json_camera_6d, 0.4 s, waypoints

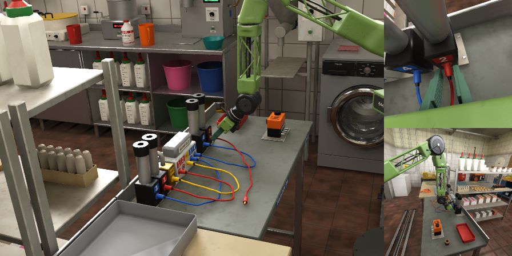R 90 44 1921, -56 62 55, 39 -39 83, 24. Base. Camera 845, -7 -92 -39
{"arm": {"position": [0.090, 0.044, 1.921], "rotation": [-0.727, -0.686, 0.025, 0.393, -0.386, 0.835], "gripper": 0.024}, "base": [0.000, 0.000, 0.000]}

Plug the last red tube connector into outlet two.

{"arm": {"position": [0.128, 0.036, 1.821], "rotation": [-0.776, -0.603, -0.185, 0.089, -0.396, 0.914], "gripper": 0.024}, "base": [0.000, 0.000, 0.000]}
